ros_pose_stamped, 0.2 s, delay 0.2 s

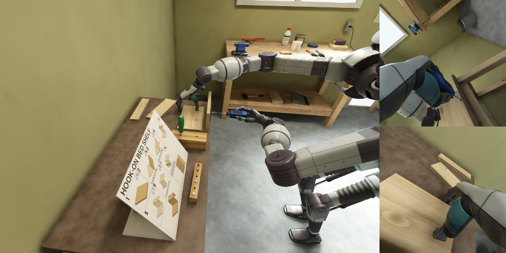R 952 -271 28, -13 1 -99, 99 1 -13, 89, tips 21 4 153, 30 114 154, 6 114 154. L 623 -282 8, 100 -1 1, 1 100 -1, 35, tips 24 -30 153, 28 -85 154, 5 -84 154. Base. Camera 812 788 727, 10 -78 -62, -99 -13 1
right_pose: {position: {x: 0.9525, y: -0.2705, z: 0.0284}, orientation: {x: -0.702, y: -0.709, z: 0.045, w: 0.050}}
right_gripper: {position: 0.0893}
right_thumb: {thumb_x: 0.0214, thumb_y: 0.0041, thumb_z: 0.1531}
right_index: {index_x: 0.0303, index_y: 0.1137, index_z: 0.1543}
right_middle: {middle_x: 0.0063, middle_y: 0.1140, middle_z: 0.1543}
left_pose: {position: {x: 0.6233, y: -0.2818, z: 0.0081}, orientation: {x: -0.001, y: 0.703, z: -0.006, w: 0.711}}
left_gripper: {position: 0.0346}
left_thumb: {thumb_x: 0.0244, thumb_y: -0.0296, thumb_z: 0.1529}
left_index: {index_x: 0.0277, index_y: -0.0853, index_z: 0.1544}
left_middle: {middle_x: 0.0053, middle_y: -0.0839, middle_z: 0.1536}
base: {forward: 0.0000, left: 0.0000, turn_left: 0.000}

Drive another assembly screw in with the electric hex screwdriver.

right_pose: {position: {x: 0.9523, y: -0.2710, z: 0.0220}, orientation: {x: -0.702, y: -0.710, z: 0.042, w: 0.045}}
right_gripper: {position: 0.0864}
right_thumb: {thumb_x: 0.0218, thumb_y: 0.0056, thumb_z: 0.1537}
right_index: {index_x: 0.0302, index_y: 0.1119, index_z: 0.1544}
right_middle: {middle_x: 0.0065, middle_y: 0.1129, middle_z: 0.1543}
left_pose: {position: {x: 0.6312, y: -0.2810, z: 0.0090}, orientation: {x: 0.001, y: 0.703, z: -0.003, w: 0.711}}
left_gripper: {position: 0.0198}
left_thumb: {thumb_x: 0.0235, thumb_y: -0.0746, thumb_z: 0.1359}
left_index: {index_x: 0.0288, index_y: -0.0539, index_z: 0.1435}
left_middle: {middle_x: 0.0064, middle_y: -0.0701, middle_z: 0.1479}
base: {forward: -0.0001, left: 0.0000, turn_left: 0.000}
